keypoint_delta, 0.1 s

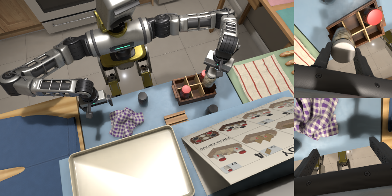R -268 868 324, 0 100 0, -96 0 -28, 110. L 277 795 459, 0 100 -1, -88 1 47, 46. Base. Camera 1849, -4 92 39, 100 4 0

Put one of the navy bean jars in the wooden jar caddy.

R500500500500499500500499500 L473499525508499496489500503
